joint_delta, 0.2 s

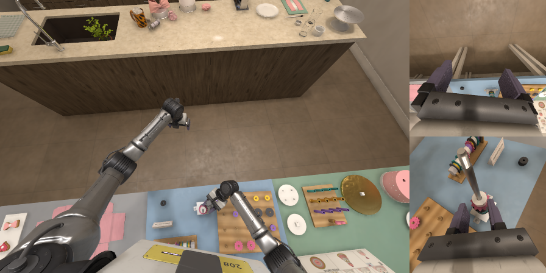R joints -7 13 -39 88 57 -89 71, 146 -22 145, -61 51 -60, 64 77 0, 38. L joints 32 21 -38 79 34 -94 30, 543 202 273, 0 0 -100, 0 -100 0, 94. Torso joints 679. Base. Camera 215 8 1003, 36 5 -93, 15 -99 0

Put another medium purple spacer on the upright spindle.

R492541522507528494468507 L499500500501500500501500 B500500500
